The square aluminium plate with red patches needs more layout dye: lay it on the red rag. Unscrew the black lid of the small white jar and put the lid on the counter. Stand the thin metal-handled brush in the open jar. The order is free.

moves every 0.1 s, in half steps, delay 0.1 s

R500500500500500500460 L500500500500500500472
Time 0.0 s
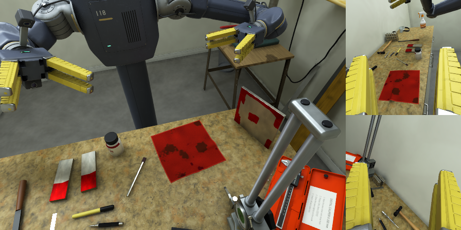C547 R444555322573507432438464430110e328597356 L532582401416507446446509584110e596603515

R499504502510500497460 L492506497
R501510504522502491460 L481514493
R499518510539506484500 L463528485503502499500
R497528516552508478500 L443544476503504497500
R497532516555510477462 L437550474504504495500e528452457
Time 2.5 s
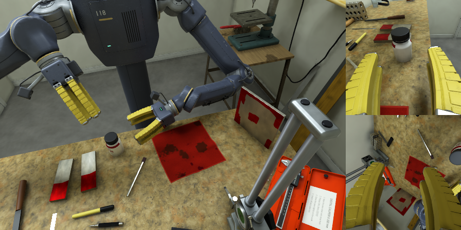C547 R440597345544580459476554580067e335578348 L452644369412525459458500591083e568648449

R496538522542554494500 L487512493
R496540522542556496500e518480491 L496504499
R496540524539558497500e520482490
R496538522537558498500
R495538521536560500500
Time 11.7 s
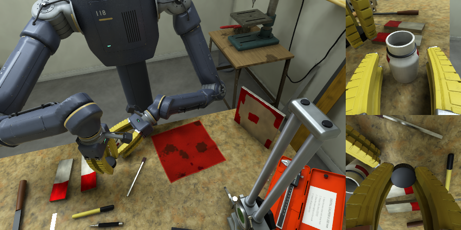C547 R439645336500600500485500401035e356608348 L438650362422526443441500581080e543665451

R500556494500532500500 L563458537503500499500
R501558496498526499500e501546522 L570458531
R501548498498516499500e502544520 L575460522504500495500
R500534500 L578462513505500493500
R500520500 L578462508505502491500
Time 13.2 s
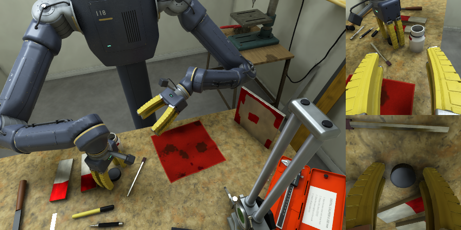C547 R439659335500600500466500406066e356618353 L469634371424536445441500581080e574645456

R502472501500502500490 L530482498506492494500
R504456495500510500460 L554466496513488488500
R507454492500522500460 L574454494519484483500
R510468489500530500460 L590446491520480479500
R512486489500536500500 L594444493522478480500
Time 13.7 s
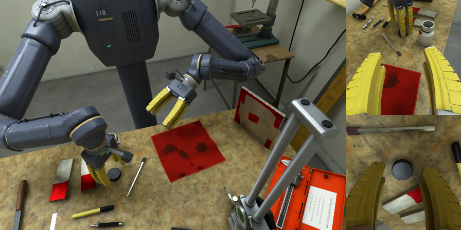C547 R440650333500600500453500412060e357609348 L485624370436551442432498573061e584632451

R515498488500538500460 L594446493522476480500
R515500488500538500500e515494495 L592450497521474482500
R512500489500536500500 L590456498521470484500
R512500489500536500500 L585464500519468488484
R513502488500538500500 L580472503516466491500
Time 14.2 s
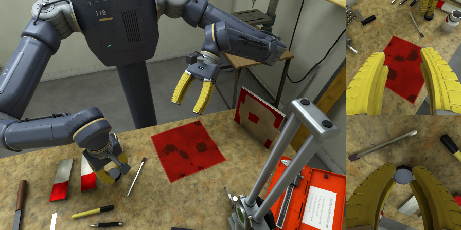C547 R444650330500600500426500433021e361606346 L509612369461570440415497553061e596610448

R515502488500538500500 L577478504513466492500
R513500488500536500500 L573482504513464494500
R513500488500536500500 L568486505510464495500
R513500488498538499500 L566490506510462497500
R513500488498538499500 L565494508510462497500
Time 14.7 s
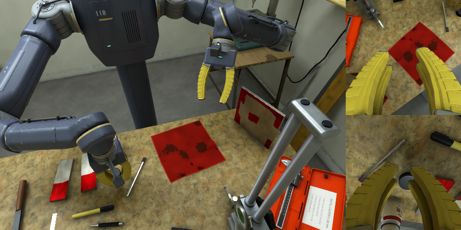C547 R448650327500600500407500463021e364602344 L528607370484578439402497522046e601598452

R513500488500536500500e512496496 L561494509507462498500
R513502488501536498500 L560496511507462498500
R514502490501538498500 L558498510507462498500
R513500488500538500500 L556500509505462498500
R515500488499538502500 L555500511504462499500
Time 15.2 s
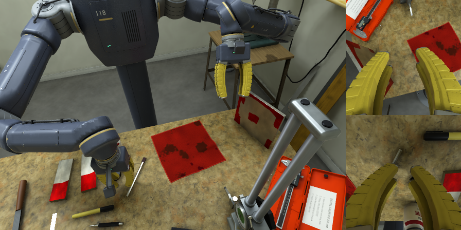C547 R451650324500600500400500497021e367600343 L544606373506581442401497487046e603592456

R515500488500536500500 L555500511506462500500
R512502489500536500500 L555500511506462500500
R510500489498534499500 L555500511505462498500e509460510
R509500493498524499500 L554500510505462498500e509452510
R506500496500516500500 L550498509504466499500e507458509
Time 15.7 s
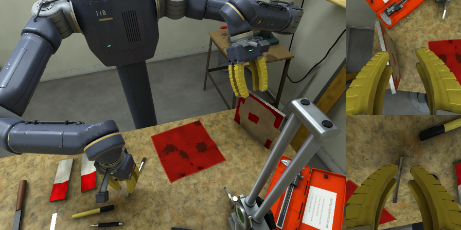C547 R454651321500600500404500527021e371598342 L559606376525584451412499453046e606583459

R503502497 L538500507504474501500e504472506
L525500507504482499500e503482503
L511500504e500490500
L503500499500498500500
L500500500
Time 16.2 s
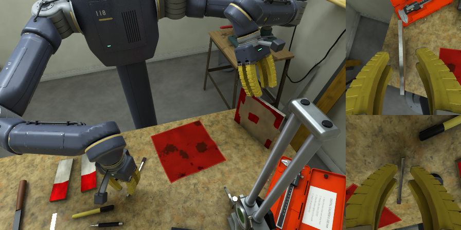C547 R455651321500600500405500530021e371597342 L565606377531585457419500441046e606579459

hold
R500500500500500500489
R500506500
R502516501
R503528503500498500500
R503534503
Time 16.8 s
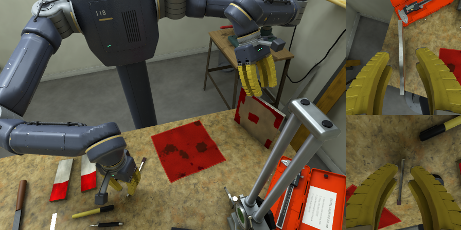C547 R455653321500600500405500530021e372600342 L564606377531585457419500441046e606579459

R502532501
R500526500
R500518500
R500512500
hold
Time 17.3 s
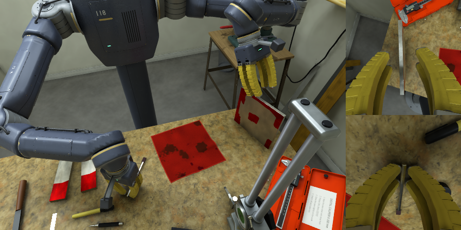C547 R455660321500600500404500529012e372604344 L564606377531585457419500441046e606579459

R500506500
hold
hold
R500504500e501510503
R500502500500500500495
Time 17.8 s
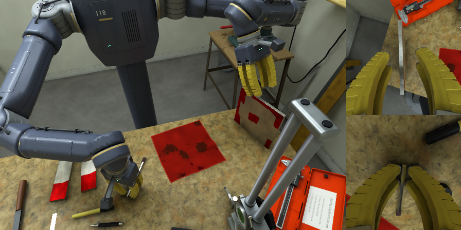C547 R455660321500600500404500529012e372604344 L564606377531585457419500441046e606579459

hold
hold
R500502500500500500504
hold
R500502500500500500508
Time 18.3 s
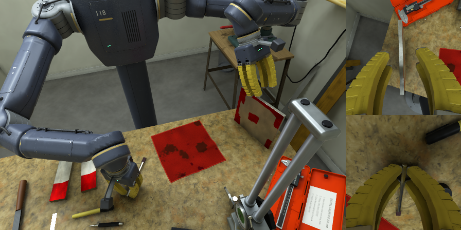C547 R455660321500600500404500529007e372605344 L564606377531585457419500441046e606579459

hold
hold
hold
hold
hold
R500498500
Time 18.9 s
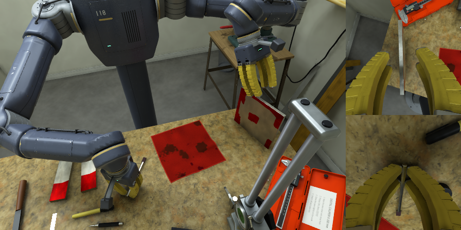C547 R455660321500600500404500529007e372605344 L564606377531585457419500441046e606579459

R500496500
R500486500
R500472500498498499500
R500452500493492495500
R501436504489484490500
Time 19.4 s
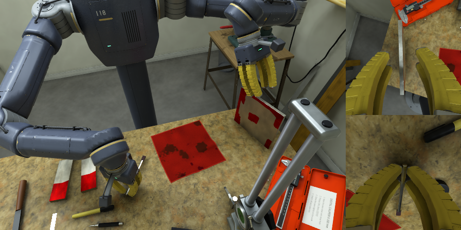C547 R455654321501600498404502527007e371601343 L564606377531585457419500441046e606579459

R500430506482474485500
R499434508477466481500
R498434506473464480500
R499434508473464480500e455516514
R500434511473464480500
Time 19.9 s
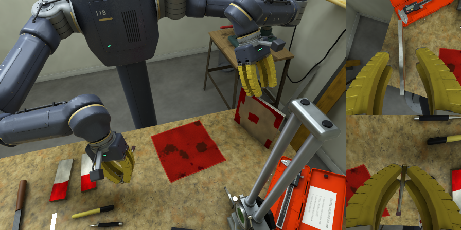C547 R455636323521596480402520496007e359600344 L564606377531585457419500441046e606579460

R499436510474464478500
R497440514474464478500
R496442518474464478500
R496446522473464480500
R494450528473464480500
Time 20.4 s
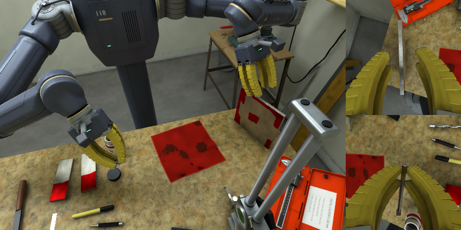C547 R454620327547583469415532458007e347605350 L564606377531585457419500441046e606579460

R493454532474464478500e456542535
R489458537474462478500
R487464542474462478500
R486468546474464478500
R486472552474464478500
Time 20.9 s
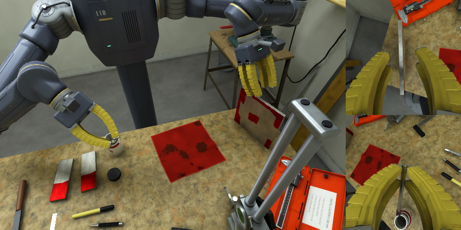C547 R451609338572563470442531425007e335615360 L564606377531585457419499441046e606579460

R484474556474464478500
R483478560474462478500e452542557
R483480562474462478500e455540561
R483480560472462477500e456534559
R483484555473464480500e462528554
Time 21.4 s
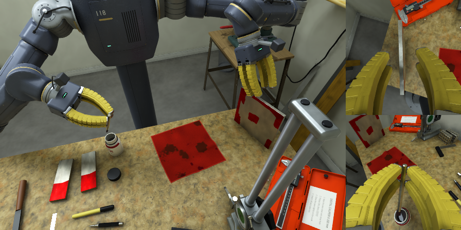C547 R447602353590541485476518405007e322625374 L564606377531585457419499441046e606579460

R488494540478470484500e474524544
R493502525484476486500
R498506516487480489500e525562536
R500506513488482492500e587616543
R505506510492486493500e638640547
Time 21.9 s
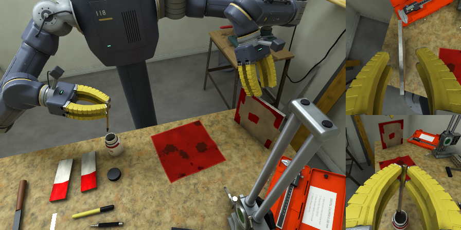C547 R445602361596529500499504400007e326640386 L564606377531585457419500441046e606579460

R501512503493490495500e660630550
R498514499494496498500e634592541
R499510497e571542521
R501504498499500502500
hold
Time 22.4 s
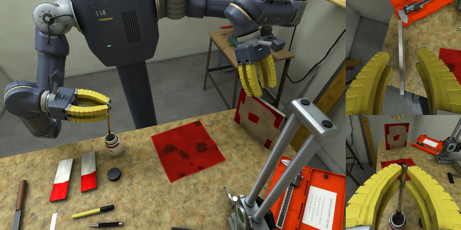C547 R444604361597526503503500400007e351659394 L564606377531585457419500441046e606579459

hold
R500508500
R500520500
R498538499e544538543
R494552498e588556563
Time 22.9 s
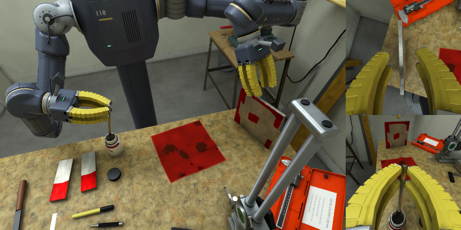C547 R444609361597526503503500400007e354663398 L564606377531585457419500441046e606579460

R494560500e610558573
R489562500e605544569
R487562500e594532563
R488560498e581522552
R492546499e557512537
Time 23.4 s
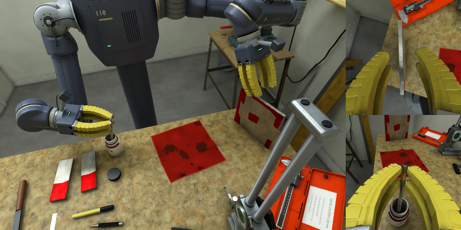C547 R441624361597525503503500400007e380674416 L564606377531585457419500441046e606579459

R496528501e535506521
R496516501e518502510
R498510499500500500533
hold
R500502500
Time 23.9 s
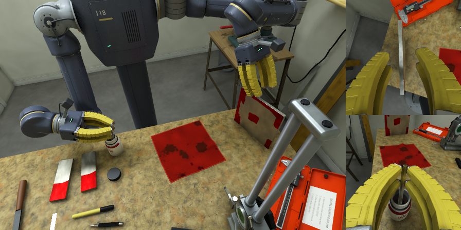C547 R440629361597526503503500400007e386675420 L564606377531585457419500441046e606579459

hold
hold
hold
hold
hold
hold
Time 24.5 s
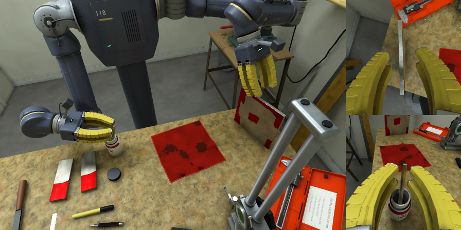C547 R440629361597526503503500400032e386675420 L564606377531585457419500441046e606579459

hold
hold
hold
R487496500 L500512506502504501488
R473490499 L502528513504508501500
R449478499 L504544512505508504500
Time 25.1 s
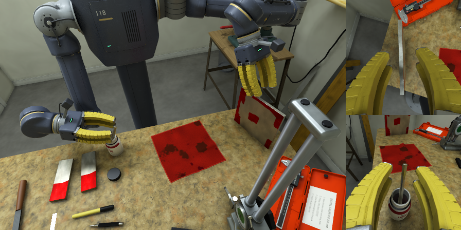C547 R438628361597526503503500400041e382675419 L564608378530585457418500443046e607580462

R436464496e424488469 L507552505505508504500
R437446497e422480456 L510548495
R449436499e429474449 L510540489
R466446499e447476458 L508528488
R479466499e468484472 L505518491
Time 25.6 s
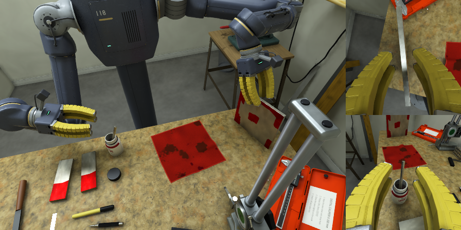C547 R424616360596526503503500400041e364670409 L567620377526587459415500447035e607585466

R491482501e488492487
hold
hold
L500500500500500500465
hold
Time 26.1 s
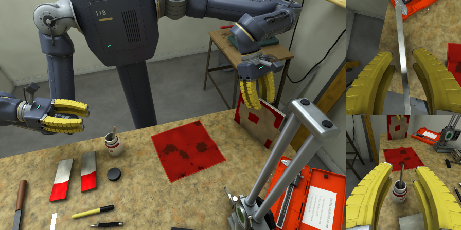C547 R422613360597526503503500400041e362669407 L567621376526587458415500447035e606585466

hold
hold
hold
hold
hold
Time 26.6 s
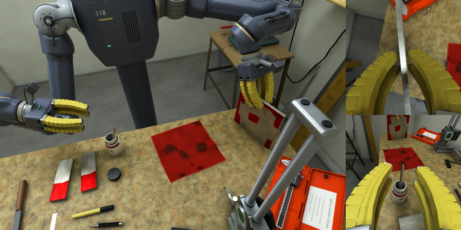C547 R422613360597526503503500400041e362669407 L567621376526587458415500447009e606585466

hold
hold
hold
L501492498
L499478497
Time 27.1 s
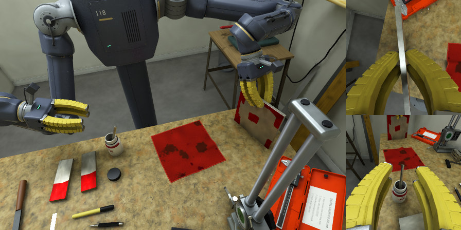C547 R422613360597526503503500400041e362669407 L567621377526587458415500447007e606585466

R498500499 L491456497499502502500
R498500499 L477442494497502501500
L443452486496504505500
L411474477495508509500
L391490472492510510500
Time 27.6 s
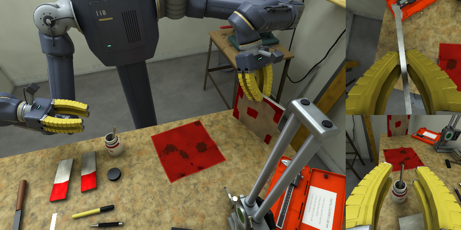C547 R422613360597526503503500400041e362669407 L559612374522587457414497449007e605584455

L387498471492508512500e474508412
L387498471493508513500e472494412
L389498472494510511500e467492412
L389496472493510513500e463494413
L389498472493510513500e458492413
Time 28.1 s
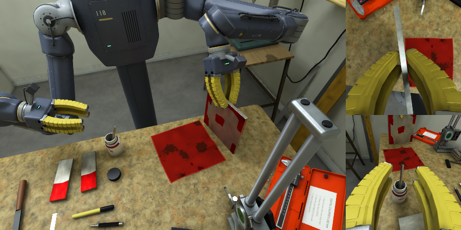C547 R422613360597526503503500400041e362669407 L529612366510586450411485456007e596584430

L387498473493510513500e456486414
L387498471493510513500e449490416
L389496472493510513500e446490419
L395500474493510513500e446502430
L418516480493510514500e461530459
